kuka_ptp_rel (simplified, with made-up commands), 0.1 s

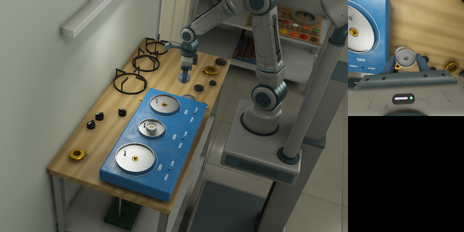R joints 18 15 3 126 -2 40 -29, 431 -106 128, 0 -1 -100, 25 -97 1, 55. Torso joints 538. Base. Camera 143 1412 1246, 15 -74 -66, -95 -29 11

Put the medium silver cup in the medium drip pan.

PTP_REL {A1 -3.38, A2 0.32, A3 1.00, A4 -0.38, A5 -0.42, A6 0.10, A7 4.66}
GRIP(45.0)
